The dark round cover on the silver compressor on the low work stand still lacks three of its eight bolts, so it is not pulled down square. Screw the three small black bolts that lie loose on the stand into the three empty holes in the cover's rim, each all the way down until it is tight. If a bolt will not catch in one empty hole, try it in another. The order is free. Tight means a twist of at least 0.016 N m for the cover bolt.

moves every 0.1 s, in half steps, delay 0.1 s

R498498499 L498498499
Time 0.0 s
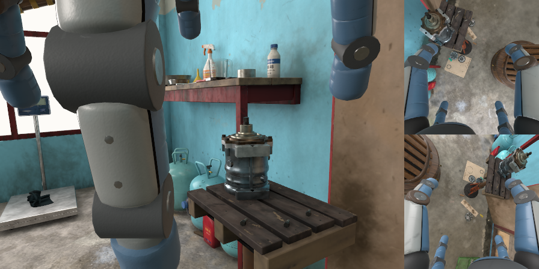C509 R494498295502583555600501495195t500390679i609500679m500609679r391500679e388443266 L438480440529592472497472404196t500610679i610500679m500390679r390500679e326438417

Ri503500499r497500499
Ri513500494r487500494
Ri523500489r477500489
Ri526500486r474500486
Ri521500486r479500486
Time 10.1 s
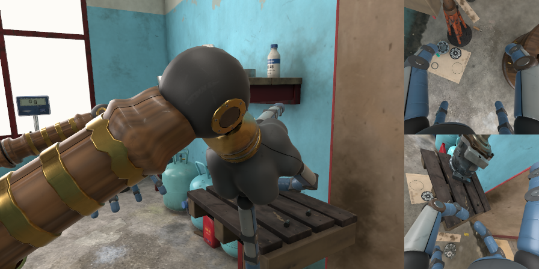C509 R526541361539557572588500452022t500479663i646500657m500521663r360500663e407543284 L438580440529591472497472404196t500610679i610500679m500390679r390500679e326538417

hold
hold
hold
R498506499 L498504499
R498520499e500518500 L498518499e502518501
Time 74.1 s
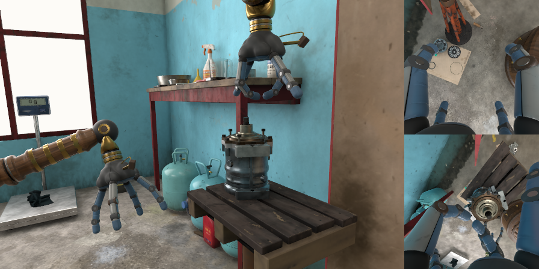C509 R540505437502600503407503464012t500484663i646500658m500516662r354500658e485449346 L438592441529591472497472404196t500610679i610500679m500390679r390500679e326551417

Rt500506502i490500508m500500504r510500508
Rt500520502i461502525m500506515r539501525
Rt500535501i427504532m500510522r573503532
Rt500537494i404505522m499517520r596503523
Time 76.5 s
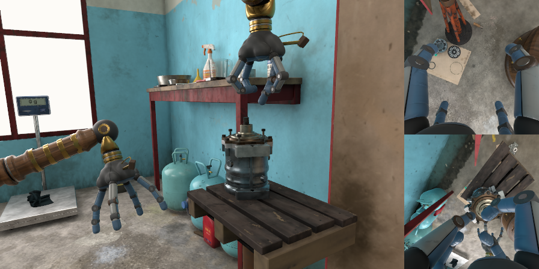C509 R540505437502600503407503464020t500500678i540500644m500540643r460500643e485449346 L438592441529591472497472404196t500610679i610500679m500390679r390500679e326551417

Ri508500504m500508504r492500504
Ri509500504m500509504r491500504
Ri509500504m500509504r491500504
Ri509500504m500509504r491500504
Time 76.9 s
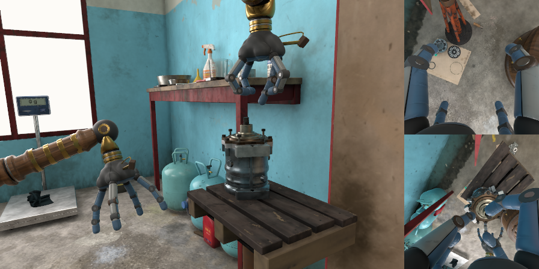C509 R540505437502600503407503464030t500500678i550500649m500550648r449500649e485449346 L438592441529591472497472404196t500610679i610500679m500390679r390500679e326551417

Ri510500503m500509503r491500503
Ri510500503m500510503r490500503
Ri510500503m500510503r490500503
Ri509500502m500509502r491500502
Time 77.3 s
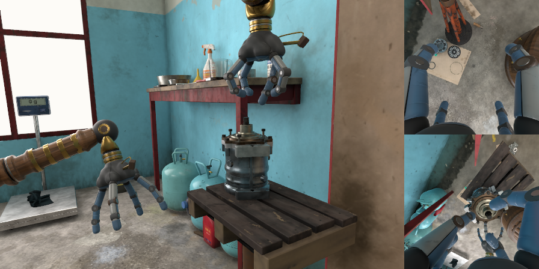C509 R540505437502600503407503464042t500500678i562500654m500562653r438500653e485449346 L438592441529591472497472404196t500610679i610500679m500390679r390500679e326551417

Ri507500502m500507502r493500502
Ri506500502m500505502r495500502
Ri504500502m500504503r496500502
Ri504500502m500503503r497500502
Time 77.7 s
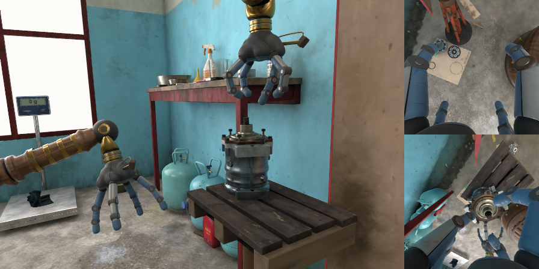C509 R540505437502600503407503464050t500500679i571500657m500570656r430500656e485449346 L438592441529591472497472404196t500610679i610500679m500390679r390500679e326551417

Ri503500502m500503502r497500502
Ri503500502m500504502r497500502
Ri503500502m500504502r497500502
Ri504500502m500503502r497500502
Ri504500502m500504502r496500502
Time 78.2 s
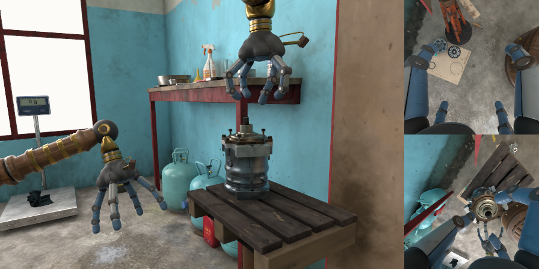C509 R540505437502600503407503464055t500500679i575500660m500575659r426500659e485449346 L438592441529591472497472404196t500610679i610500679m500390679r390500679e326551417

Ri504500502m500504502r496500502
Ri504500502m500504502r496500502
Ri504500502m500504502r496500502
Ri504500502m500504502r496500502
Ri504500502m500504502r496500502
Ri504500502m500504502r496500502
Ri504500502m500504502r496500502
Ri504500501m500504501r496500502
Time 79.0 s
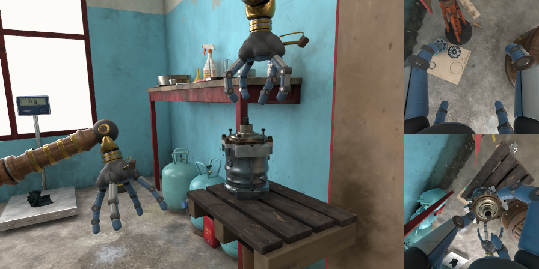C509 R540505437502600503407503464067t500500679i587500666m500586665r414500665e485449346 L438592441529591472497472404196t500610679i610500679m500390679r390500679e326551417

Ri504500501m500504501r496500501
Ri504500501m500504501r496500501
Ri504500501m500504501r496500501
Ri504500501m500504501r496500501
Ri504500501m500504501r496500501
Ri504500501m500504501r496500501
Ri504500501m500504501r496500501
Ri504500501m500504501r496500501
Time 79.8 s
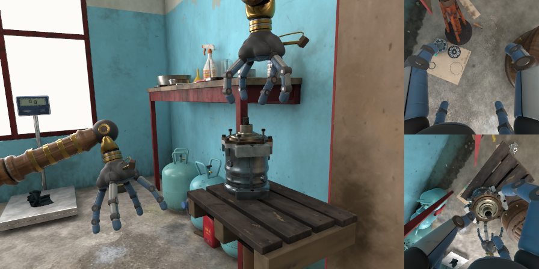C509 R540505437502600503407503464075t500500679i595500668m500594668r406500668e485449346 L438592441529591472497472404196t500610679i610500679m500390679r390500679e326551417

Ri504500501m500504501r496500501
Ri504500500m500504501r496500501
Ri505500500m500504500r496500500
Ri505500500m500505500r495500500
Ri504500500m500505500r495500500
Ri504500500m500504500r496500500
Ri504500500m500504500r496500500
Ri504500500m500504500r496500500
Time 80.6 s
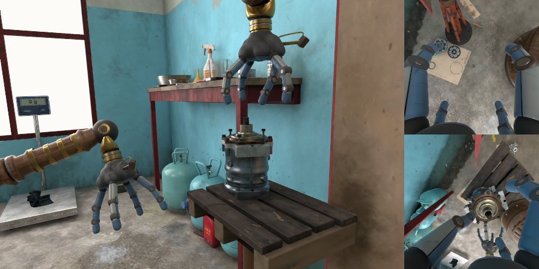C509 R540505437502600503407503464087t500500679i607500669m500606669r394500669e485449346 L438592441529591472497472404196t500610679i610500679m500390679r390500679e326551417

Ri504500500m500504500r496500500
Ri504500500m500504500r496500500
Ri504500500m500504500r496500500
Ri504500500m500504500r496500500
Ri504500500m500504500r496500500
Ri505500499m500504499r496500499
Ri505500499m500505499r495500499
Ri505500499m500505499r495500499
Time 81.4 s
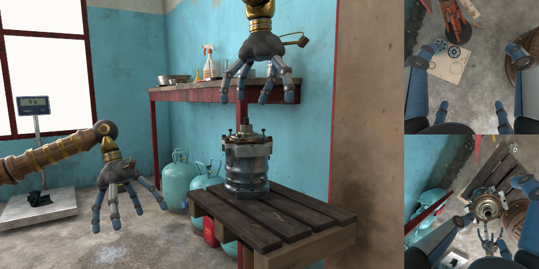C509 R540505437502600503407503464096t500500679i617500669m500616669r384500669e485449346 L438592441529591472497472404196t500610679i610500679m500390679r390500679e326551417

Ri504500499
Ri504500499m500504499r496500499
Ri504500499m500504499r496500499
R498500496i504500499m500504499r496500499
R498504496i504500499m500504499r496500499
R501508496i504500499m500504499r496500499
